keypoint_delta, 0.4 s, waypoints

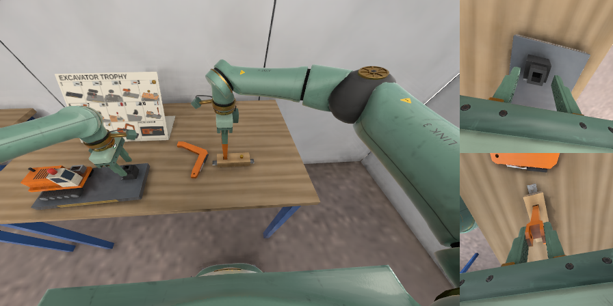R -19 397 393, -1 100 0, -6 0 100, 25. L -383 466 315, 0 100 1, 12 1 -99, 52. Base. Camera 555, 0 78 63, 100 0 0

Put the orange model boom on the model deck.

R545429458498499524501499475 L540465511510503517456495499
